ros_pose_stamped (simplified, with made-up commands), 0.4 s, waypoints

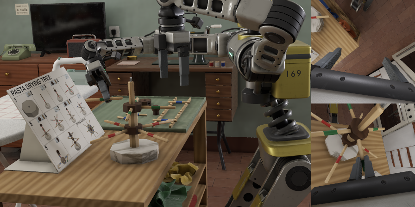R 526 -40 995, -32 65 -69, 16 75 64, 9. L 300 345 1135, 0 0 -100, -42 91 0, 110. Base. Camera 301 1658 1391, 4 -97 -24, -100 -3 -4
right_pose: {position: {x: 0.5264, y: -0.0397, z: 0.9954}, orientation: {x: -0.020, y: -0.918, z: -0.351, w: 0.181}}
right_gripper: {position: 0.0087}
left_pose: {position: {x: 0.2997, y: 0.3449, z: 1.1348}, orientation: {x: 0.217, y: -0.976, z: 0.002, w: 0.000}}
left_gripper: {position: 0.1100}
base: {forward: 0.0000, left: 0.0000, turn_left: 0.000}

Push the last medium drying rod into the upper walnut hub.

right_pose: {position: {x: 0.5259, y: -0.0061, z: 1.0017}, orientation: {x: 0.048, y: -0.908, z: -0.381, w: 0.168}}
right_gripper: {position: 0.0000}
left_pose: {position: {x: 0.2996, y: 0.3448, z: 1.1350}, orientation: {x: 0.217, y: -0.976, z: 0.002, w: 0.000}}
base: {forward: -0.0002, left: 0.0000, turn_left: 0.000}
